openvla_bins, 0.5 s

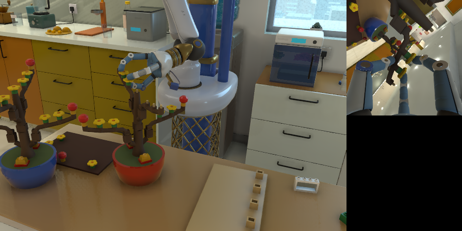R -136 -116 938, -81 40 -42, -3 -75 -66, 43, tips 0 -32 145, 26 13 145, -25 13 145. Base. Camera 585, 1 -91 -42

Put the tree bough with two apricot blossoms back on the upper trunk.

128 128 128 127 128 128 59 128 123 131 134 134 130 121 133 132 128 128 128
